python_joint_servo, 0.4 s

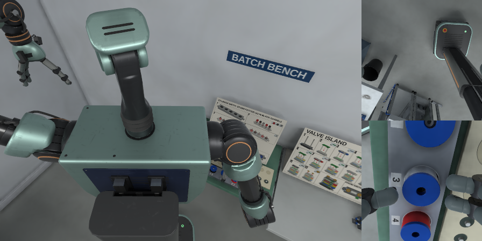R joints -23 23 102 22 -78 23, 285 -350 841, 0 0 -100, 95 -31 0, 46, tips 0 -32 130, 12 31 130, -12 31 130. L joints 18 131 117 -46 90 -70, 338 392 1446, 0 0 -100, 0 -100 0, 126, tips 0 75 145, 12 -74 147, -12 -74 147. Torso joints 903. Base. Camera -235 -92 1882, 66 0 -75, 0 -100 1
right.servo_j([-0.406, 0.404, 1.781, 0.376, -1.359, 0.401])
right.gripper.move(0.046)
right.move_thumb(0.000, -0.032, 0.130)
right.move_index(0.012, 0.031, 0.130)
right.move_middle(-0.012, 0.031, 0.130)
left.servo_j([0.314, 2.292, 2.039, -0.795, 1.564, -1.225])
left.gripper.move(0.126)
left.move_thumb(0.000, 0.075, 0.145)
left.move_index(0.012, -0.074, 0.147)
left.move_middle(-0.012, -0.074, 0.147)
torso.move(0.903)
base.move(0.000, 0.000, 0.000)

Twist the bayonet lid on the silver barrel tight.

right.servo_j([-0.408, 0.405, 1.781, 0.377, -1.357, 0.402])
right.gripper.move(0.037)
right.move_thumb(0.000, -0.027, 0.130)
right.move_index(0.012, 0.026, 0.130)
right.move_middle(-0.012, 0.026, 0.130)
